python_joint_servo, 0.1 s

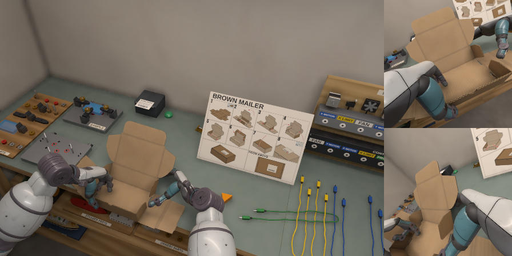R joints 64 34 -40 78 98 -53 21, 808 -79 46, -29 85 -45, 96 24 -15, 119, tips 21 -27 144, 30 143 145, 6 144 146. L joints 46 14 -17 111 20 -95 29, 701 95 27, -11 -21 -97, -99 1 11, 43, tips 24 -14 153, 21 -102 154, 9 -54 93. Torso joints 472. Base. Camera 195 -451 1009, 69 26 -68, 38 -92 3
right.servo_j([1.114, 0.591, -0.690, 1.364, 1.715, -0.918, 0.369])
right.gripper.move(0.119)
right.move_thumb(0.021, -0.027, 0.144)
right.move_index(0.030, 0.143, 0.145)
right.move_middle(0.006, 0.144, 0.146)
left.servo_j([0.810, 0.242, -0.300, 1.945, 0.350, -1.657, 0.505])
left.gripper.move(0.043)
left.move_thumb(0.024, -0.014, 0.153)
left.move_index(0.021, -0.102, 0.154)
left.move_middle(0.009, -0.054, 0.093)
torso.move(0.472)
base.move(0.000, 0.000, 0.000)

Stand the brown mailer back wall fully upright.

right.servo_j([1.091, 0.629, -0.708, 1.437, 1.704, -0.894, 0.418])
right.move_index(0.030, 0.143, 0.144)
right.move_middle(0.006, 0.144, 0.145)
left.servo_j([0.813, 0.239, -0.299, 1.923, 0.360, -1.669, 0.504])
left.gripper.move(0.044)
left.move_thumb(0.024, -0.015, 0.153)
left.move_index(0.021, -0.105, 0.154)
